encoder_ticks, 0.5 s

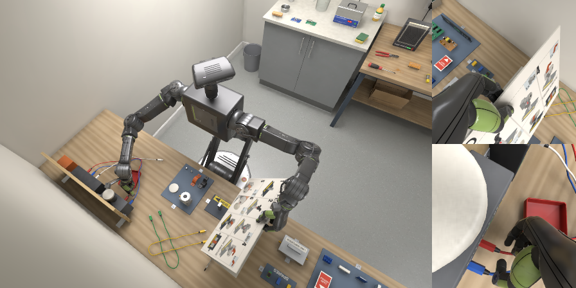R joints 65 31 -70 73 56 -85 136, 603 -190 61, 23 51 -83, 0 -85 -52, 13, tips 17 27 107, 17 67 108, 7 43 74, -10 40 66, -21 39 59. L joints 5 96 26 87 -79 93 -105, 414 503 404, 22 -66 -72, -49 -71 50, 0, tips 22 -46 121, 23 -59 124, 6 -52 122, -10 -43 56, -22 -42 51. Torso joints 437. Base. Camera 680 542 1364, -41 -34 -85, -57 82 -5
2791,2399,1253,2874,2690,1076,3592,13,17,27,107,17,67,108,7,43,74,-10,40,66,-21,39,59,2102,3137,2349,3034,1145,3105,858,0,22,-46,121,23,-59,124,6,-52,122,-10,-43,56,-22,-42,51,437,0,0,2048

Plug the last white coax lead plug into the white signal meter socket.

2776,2498,1280,3048,2711,1015,3645,13,17,27,107,17,67,108,7,43,74,-10,40,66,-21,39,59,2099,3139,2349,3029,1150,3103,856,0,18,-86,87,19,-33,110,4,-34,110,-10,-44,56,-21,-41,52,437,0,0,2048
